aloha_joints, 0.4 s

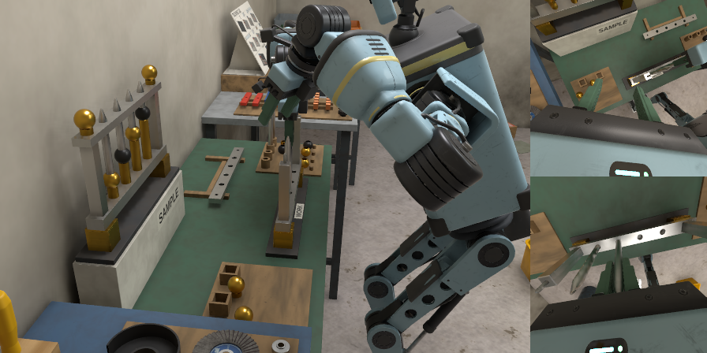R joints 128 3 -88 100 102 -91 97, 379 68 235, -1 -1 -100, 1 -100 1, 16. L joints 151 85 -82 126 -67 91 -166, 381 339 396, 41 -29 -86, -57 -82 1, 56. Torso joints 405. Base. Camera 264 1279 718, 13 -89 -44, -99 -15 0
[2.630, 1.478, -1.428, 2.205, -1.170, 1.592, -2.903, 0.51, 2.234, 0.047, -1.541, 1.740, 1.787, -1.586, 1.686, 0.14, 0.405, 0.000, 0.000, 0.000]

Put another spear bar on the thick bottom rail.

[2.631, 1.478, -1.428, 2.205, -1.170, 1.592, -2.903, 0.51, 2.218, 0.045, -1.554, 1.749, 1.769, -1.573, 1.695, 0.00, 0.405, 0.000, 0.000, 0.000]
